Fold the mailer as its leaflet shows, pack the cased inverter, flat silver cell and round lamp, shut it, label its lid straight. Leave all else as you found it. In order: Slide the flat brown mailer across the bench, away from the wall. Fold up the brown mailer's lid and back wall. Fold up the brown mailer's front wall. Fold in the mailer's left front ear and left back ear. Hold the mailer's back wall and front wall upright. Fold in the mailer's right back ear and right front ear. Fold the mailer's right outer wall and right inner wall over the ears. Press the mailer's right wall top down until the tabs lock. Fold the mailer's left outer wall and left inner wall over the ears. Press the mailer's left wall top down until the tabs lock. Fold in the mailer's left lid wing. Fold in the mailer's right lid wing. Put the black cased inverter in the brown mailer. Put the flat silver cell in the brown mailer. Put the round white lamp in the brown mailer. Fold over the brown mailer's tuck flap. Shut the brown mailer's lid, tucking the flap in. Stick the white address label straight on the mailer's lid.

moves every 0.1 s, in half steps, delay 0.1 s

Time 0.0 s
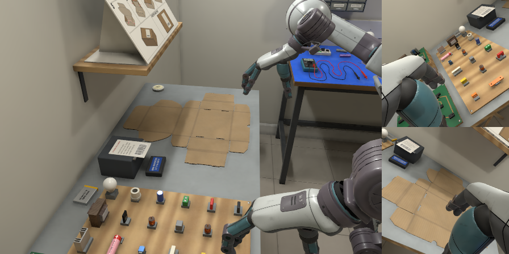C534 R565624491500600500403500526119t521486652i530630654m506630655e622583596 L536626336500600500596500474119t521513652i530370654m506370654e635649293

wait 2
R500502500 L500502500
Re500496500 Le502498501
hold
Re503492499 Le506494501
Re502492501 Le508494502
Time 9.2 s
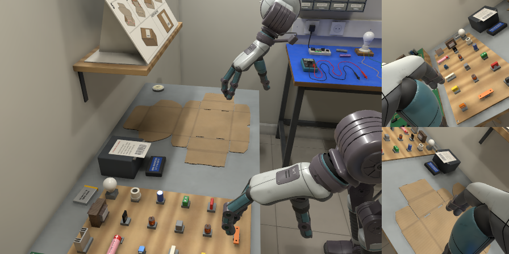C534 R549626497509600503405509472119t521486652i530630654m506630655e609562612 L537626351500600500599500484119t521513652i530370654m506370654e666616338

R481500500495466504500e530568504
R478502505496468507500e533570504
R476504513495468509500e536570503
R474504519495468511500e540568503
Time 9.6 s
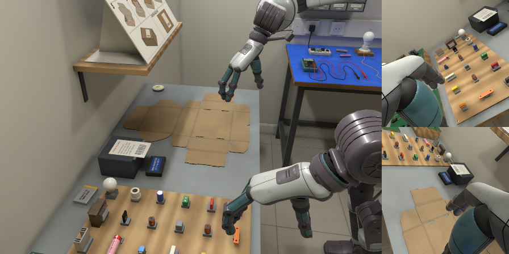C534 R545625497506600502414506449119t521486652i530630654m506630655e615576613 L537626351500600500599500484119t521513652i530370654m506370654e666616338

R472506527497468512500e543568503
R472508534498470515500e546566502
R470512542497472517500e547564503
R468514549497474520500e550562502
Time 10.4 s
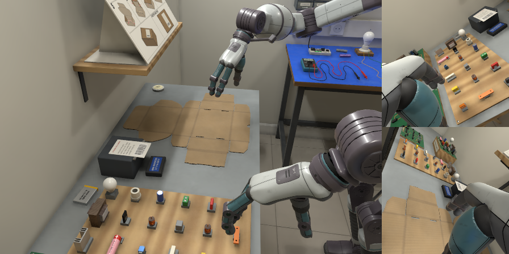C534 R532629513483598497441488420119t521486652i530630654m506630655e634602614 L537626351500600500599500484119t521513652i530370654m506370654e666616338

R476526574505484522500e554544500
R479526576505488522500e554538500
R484528577505490522500e554536500
R486526578508492521500e551534501
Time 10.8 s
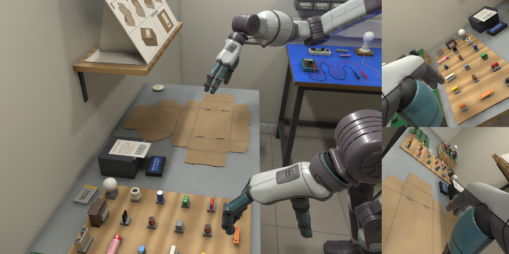C534 R526634528468595497453482414119t521486652i530630654m506630655e645611614 L537626351500600500599500484119t521513652i530370654m506370654e666616338

R488526577509494520500e548530499
R493526573510494518500e545524499
R495524570508494517500e542520500
R497524566510496515500e539520501
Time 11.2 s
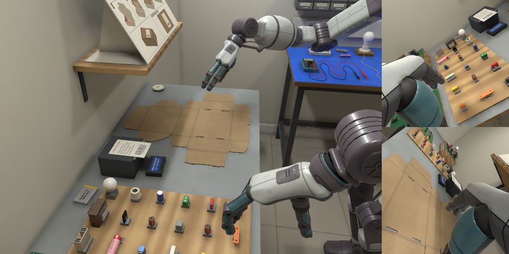C534 R523639544455589500461480410119t521486652i530630654m506630655e655617614 L537626351500600500599500484119t521513652i530370654m506370654e666616338

R499520560509498512500e535516500
R501518552507498511500e531512500
R501514545508500510500e526510499
R502514536508500507500e522510499
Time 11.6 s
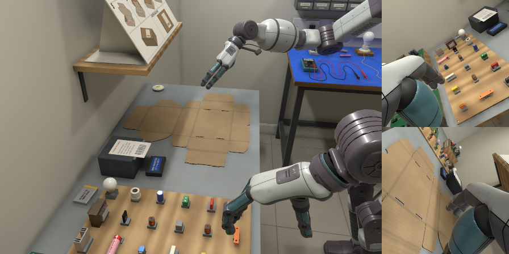C534 R522643557446584503465481408119t521486652i530630654m506630655e663620614 L537626351500600500599500484119t521513652i530370654m506370654e666616338

R501508526504500505500e514506499
R501506517502500504500e511504502
Re506502501
R501500503
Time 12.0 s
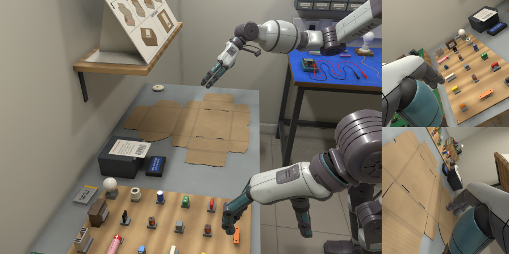C534 R522645563443582506466483407119t521486652i530630654m506630655e666622614 L537626351500600500599500484119t521513652i530370654m506370654e666616338

hold
hold
hold
R497504501t500503501i500497501m500497500 L490508536497512505500t500497501i500503501m500503500
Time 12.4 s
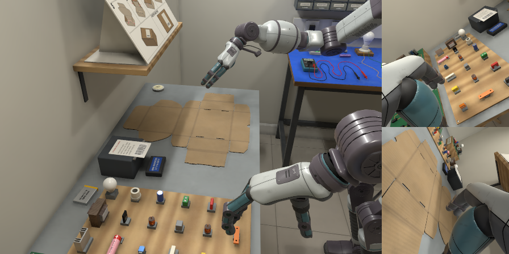C534 R522645564443582506466483407119t521486652i530630654m506630655e666622614 L537626351500600500599500484119t521513652i530370654m506370654e666616338

R495508501t500506501i500494501m500493500 L478516571495524511500t500494501i500506501m500507500
R493510500t500509501i500491501m500490500 L470522592493530515500t500491501i500509501m500510500
R492508502t500511501i500490500m500489500 L470522592493530515500t500490500i500510500m500511500
R492508502t500511500i500490500m500489500 L473522591494532513500t500489500i500510500m500511500
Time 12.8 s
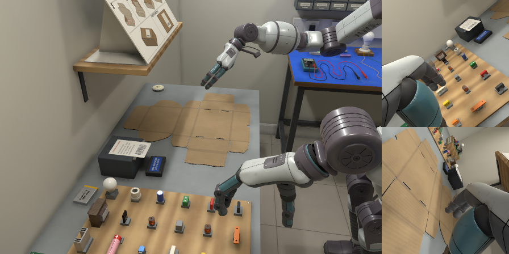C534 R521647564443582506466483407107t522494653i530621655m506622654e666622614 L532629364492600496594506468107t522506653i530379655m506378654e664618340

R493508500t500511500i500490500m500489500 L474520589496532514500t500489500i500510500m500511500e479518523
R493508500t500510500i500490500m500489500 L472520588495532516500t500489500i500510500m500511500
R495510501t500510500i500489500m500489500 L472522588495530516500t500489500i500511500m500511500
R495512501t500511500i500489500m500489500 L472522588495530516500t500489500i500511500m500511500
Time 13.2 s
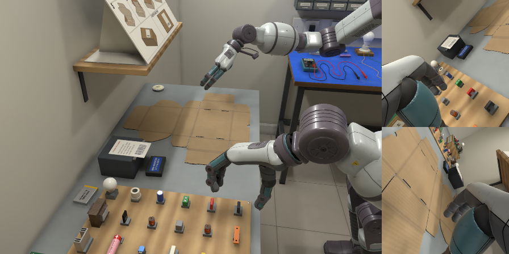C534 R520648564443582506466483407081t522507653i530608655m506608654e665622613 L526633382481598495584513447080t522493653i530392655m506392654e660621343

R493510500t500510500i500489500m500489500 L472522588496530514500t500489500i500511500m500511500
R493508500t500509500i500489500m500489500 L472522588494532513500t500490500i500511500m500511500e466516526
R493508500t500509500i500489500m500489500 L470522587493532515500t500491500i500511500m500511500
R495508501t500509500i500489500m500489500 L470522587495532516500t500491500i500511500m500511500
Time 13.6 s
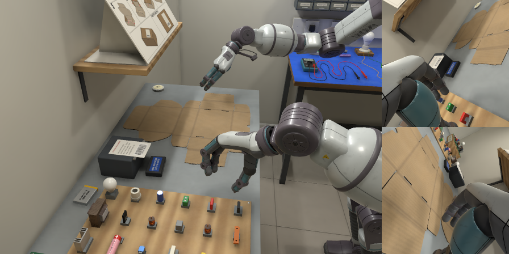C534 R518650564443582506466483407055t522519654i530595655m506595655e664623612 L520638401471596495569517430054t522480653i530405655m506406654e654624348

R493508503t500509500i500489500m500489500 L473520587496530514500t500491500i500511500m500511500
R493510503t500510500i500489500m500489500 L473520587496530514500t500491500i500511500m500511500
R492510502t500511500i500494500m500489500 L472520588495530516500t500490500i500506500m500511500
R493508500t500511500i500494500m500495500 L470522587493530515500t500490500i500506500m500505500e458516538
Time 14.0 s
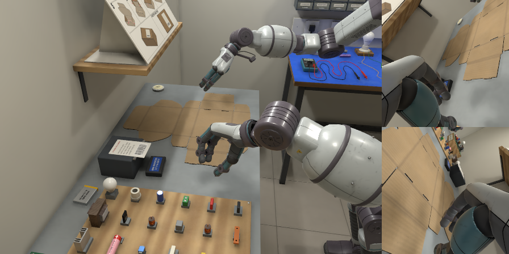C534 R517652565443582506466483407031t522530654i530581655m506581655e663623611 L513642419461592499550520416030t522469653i530419655m506419655e646626353

R493508500t500501500i500497500m500499500 L471522586494532513500t500499499i500504499e456514541
R492508502t500507498i500491498m500497499 L471522586494532513500t501491497i500511497m500504498
R492506502t500501500i500497500m500498500 L471520586496530514500t500499500i500502500m500502500
R493508500t500502500i500499500m500499500 L471524586496530514500t500498501
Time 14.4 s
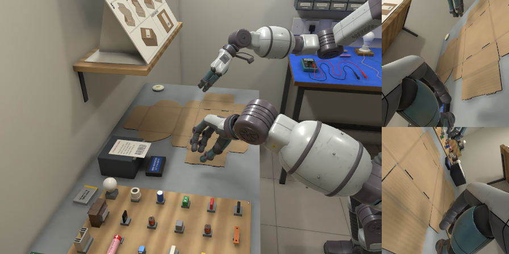C534 R515654565443582506466483407017t522538653i530574654m506576654e661624610 L507646437452588504528520406015t522461652i530427653m506425654e636629361

R493508500t501509498i500495499m500498499 L468526584494530513500t499501502
R490506501t500501500i500501500m499500500 L462528578494528513500t500498500i500502500m500501500
R492508502t500502500i500499500m500499500 L460534569495524511500t501488496i500508497m500504498
R492508502t499497501i500504501m500501501 L463534550498516508500t500498500i500499500m500499500
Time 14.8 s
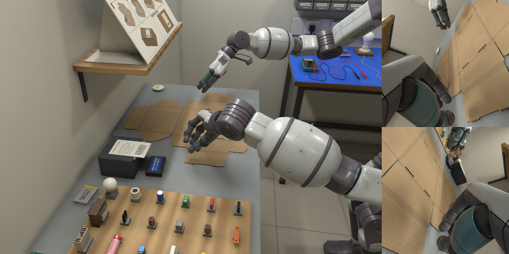C534 R514655565443582506466483407011t522543652i530572654m506575654e660624609 L499652454446583511506518402014t522460653i530426655m506425654e626630370

R492508502 L468530530500508504500i500497501
L481518512t499505502m500498501
hold
hold
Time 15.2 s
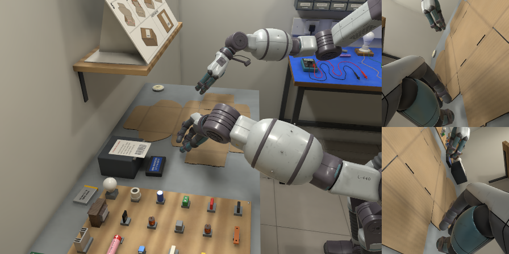C534 R512657565443582506466483407014t521540653i530575655m506575655e659624608 L493657460444582514500517401014t522459653i530425655m506425654e620630378

hold
R492518505 L492518502
R484536507500498500500 L481534505
R485540505 L484538504
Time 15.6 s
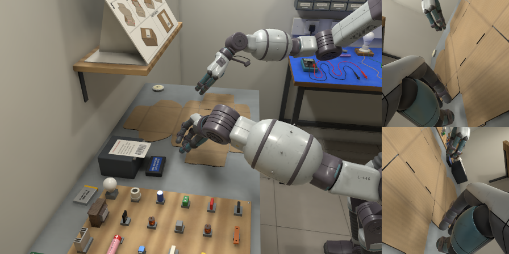C534 R511659566443582506466483407014t521540653i530575655m506575655e659624608 L493659460444582514501517401014t521459653i530425655m506425654e620630378

R493528500 L492524502
R500518500 L500518500499502502500
R503520499 L502518501
R500520500
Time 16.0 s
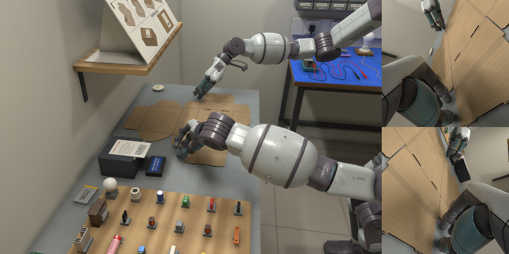C534 R510663566442581506467483407014t519541653i529575655m506575655e657626606 L491664460444581514500517401013t520458653i530425655m506425654e619631381

R500520500t503499501
Rt504499501 L497514501
Rt505498501i501500500 L497514501499500497500t503501501
R500518500 L500514500t504502501i501500499
R505514499t506498501 L510508499
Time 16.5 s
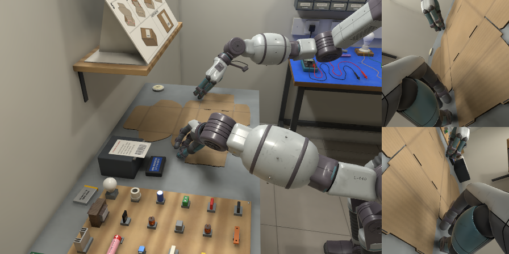C534 R510663566442581506467483407013t519542653i529576655m506575655e658626606 L491664460443581514500517401013t519458653i529425655m506425654e619631381

R513510498i502499500 L524502496t505502500
R518506497t507497502 L542502493t506502501e533512480
R521502496 L553502490t506503501
R535502493t507496501i501498499 L559502491t506503501
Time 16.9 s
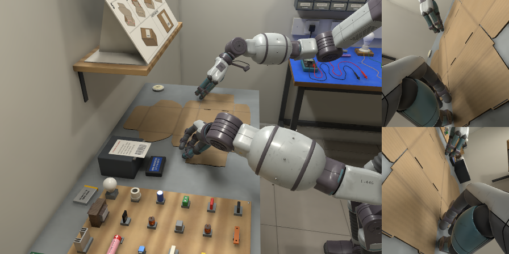C534 R513663566442581506467483407013t520542653i531575655m506575655e660626607 L499664459444582514500516401013t520458653i530425654m506425654e625633377

R550504491 L558502489i500500501
R560506490t507497501i499500500 L560504490
R562504491t506497501 L560506490t505502501
R561506488 L560506490
